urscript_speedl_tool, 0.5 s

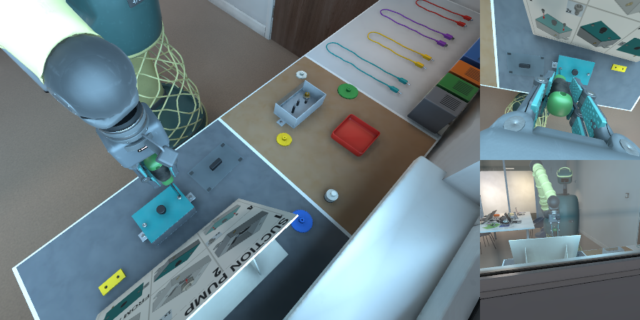R -161 422 201, 1 100 0, -79 0 -61, 31. Camera 645, -1 89 46, 100 1 0

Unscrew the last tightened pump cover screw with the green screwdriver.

speedl(in_tool([-0.001, -0.002, 0.002, -0.01, -0.01, 2.18]), a=5)
rq_move(207)
